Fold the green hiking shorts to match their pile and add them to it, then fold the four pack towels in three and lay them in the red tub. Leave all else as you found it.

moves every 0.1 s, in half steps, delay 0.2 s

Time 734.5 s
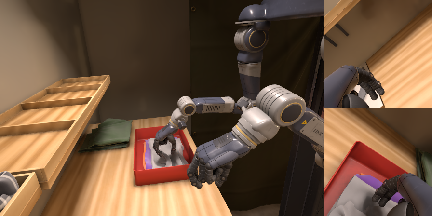C521 R499630445507600500400507501037t515521625i524572625m506573625r490540566l479540560e597587463 L524587349489599500599511500032t515477624i524430625m506430625r490459566l479461559e615586360

R503536500500496500500
R503522500
hold
hold
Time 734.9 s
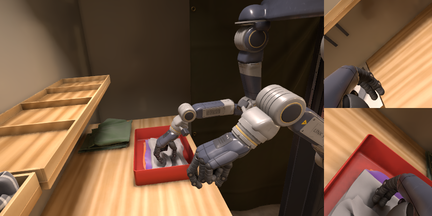C521 R499638445507600501400507496037t515521625i524572625m506573625r490540566l479540560e598587462 L524587349489599500599511500032t515477624i524430625m506430625r490459566l479461559e615586360

hold
R503500500t500506500i500495500m500495500
R503500500499500502500
R503500500500500503500t500506500i500495500m500495500
R502500501500500503500t500505500i500495500m500495500
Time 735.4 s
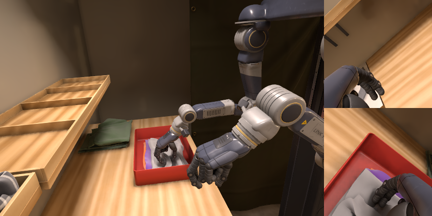C521 R500638445507600500400507496029t515525625i524569625m506569625r490540566l479540560e599587463 L524587349489599500599511500032t515477624i524430625m506430625r490459566l479461559e615586360

R503500500t500505500i500495500m500495500
R504500501500500503500t500505500i500495500m500495500
Rt500505500i500495500m500495500
R503498500499500502500t500505500i500495500m500495500
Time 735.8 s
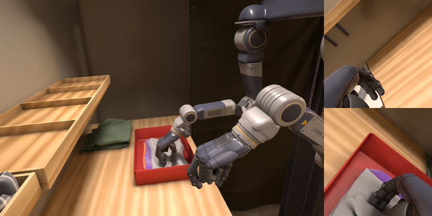C521 R500638445505600501400505496017t515531625i524563625m506564625r490540566l479540560e600587463 L524587349489599500599511500032t515477624i524430625m506430625r490459566l479461559e615586360

R503500500499500502500t500505500i500495500m500495500
R504500501500500503500t500505500i500495500m500495500
R504500501500500503500t500506500i500495500m500495500
R503500500500500503500t500505500i500494500m500495500
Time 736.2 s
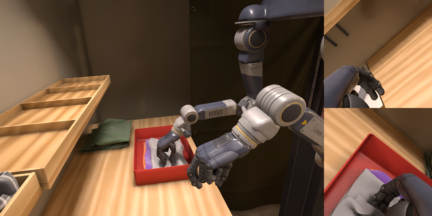C521 R500638445503600500400503496006t515536625i524557626m506558625r490540566l479540560e601587463 L524587349489599500599511500032t515477624i524430625m506430625r490459566l479461559e615586360

Rt500506500i500494500m500495500
Rt500508499i500493499m500494500
Ri499493498m500494499
Rt500506498i499496499m500497499
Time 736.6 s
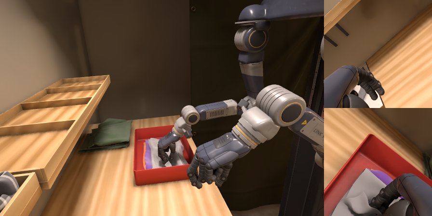C521 R500638445502600501400502496000t515538626i525553626m506554627r490540566l479540560e602587463 L524587349489599500599511500032t515477624i524430625m506430625r490459566l479461559e615586360

Rt501523492i496488496m499489494r500500498l500500498
Rt504539481i493481491m498482488r500500497
Rt506549471i491475488m497477485r500500497l500500497
Rr500500497
Rm497477485r500500497l501501498
Rr500500497l501501498
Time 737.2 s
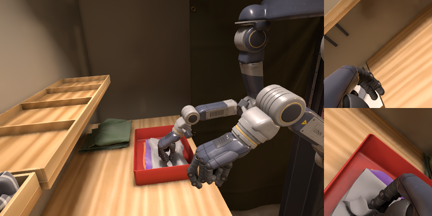C521 R500638445502600501400502496000t516539626i525551626m507553627r490540563l479540557e602587463 L524587349489599500599511500032t515477624i524430625m506430625r490459566l479461559e615586360

R502494501497500500500r500500497l501501498 L501500506503498500500
R502488501494500501500l500500498 L498502513507496497500
R503478502491500499500r500501497l500500498 L494504523511496495500
R504470501487500498500l500500498 L493508531515496496500
